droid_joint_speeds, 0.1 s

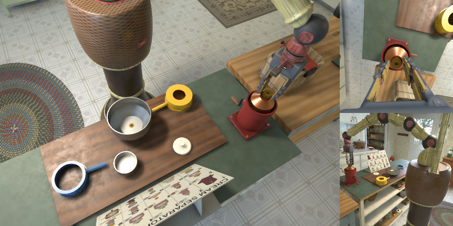R joints -5 55 14 53 0 58 -78, 813 66 237, -1 -1 -100, -99 11 1, 43. Torso joints 463. Base. Camera 847 -585 907, -32 42 -85, 76 64 3

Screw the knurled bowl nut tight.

[0.00, 0.09, -0.05, -0.10, 0.03, 0.14, -2.02, 0.67, 0.000, 0.000, 0.000, 0.00]
